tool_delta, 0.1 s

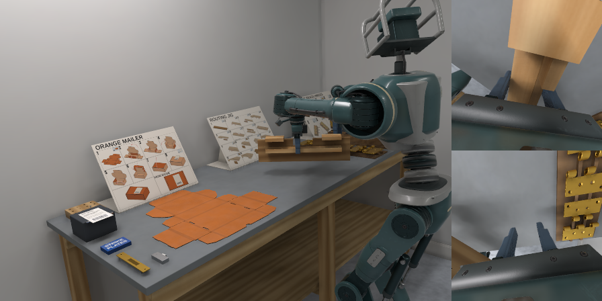R 538 442 1916, 0 100 0, 66 0 75, 40. L 298 461 1716, 0 100 0, 20 0 98, 58. Base. Camera 590, -2 25 97, 100 8 0

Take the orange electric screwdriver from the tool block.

R499500499 L499500497500500500460 B501494500
